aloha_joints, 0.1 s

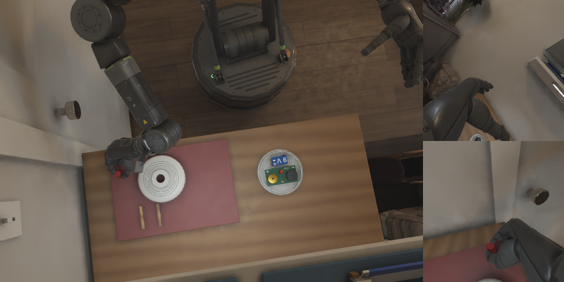R joints 41 56 -60 73 18 -89 168, 463 -601 869, 49 -41 -77, -65 -76 0, 7, tips 15 30 124, 16 60 125, 7 44 71, -10 40 63, -21 39 57. L joints 11 17 -27 137 -13 -58 118, 455 71 1162, 65 -76 -5, -76 -65 4, 96, tips 15 12 123, 21 -106 124, 4 -106 125, -13 -107 122, -28 -104 102. Torso joints 382. Base. Camera 576 -360 1826, -12 4 -99, 30 95 0
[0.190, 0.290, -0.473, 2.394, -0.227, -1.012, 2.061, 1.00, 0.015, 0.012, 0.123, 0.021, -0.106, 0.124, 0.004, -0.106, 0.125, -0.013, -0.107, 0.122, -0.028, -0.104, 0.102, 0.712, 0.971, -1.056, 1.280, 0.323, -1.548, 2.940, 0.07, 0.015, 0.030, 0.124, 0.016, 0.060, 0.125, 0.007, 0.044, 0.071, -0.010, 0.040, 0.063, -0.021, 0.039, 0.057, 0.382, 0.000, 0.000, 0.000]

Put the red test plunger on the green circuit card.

[0.190, 0.290, -0.473, 2.395, -0.226, -1.011, 2.062, 1.00, 0.015, 0.012, 0.123, 0.021, -0.106, 0.124, 0.004, -0.106, 0.125, -0.013, -0.107, 0.122, -0.028, -0.104, 0.102, 0.734, 1.005, -1.042, 1.395, 0.322, -1.619, 2.905, 0.00, 0.016, 0.043, 0.120, 0.018, 0.047, 0.121, 0.007, 0.044, 0.069, -0.010, 0.040, 0.061, -0.021, 0.040, 0.055, 0.382, 0.000, 0.000, 0.000]
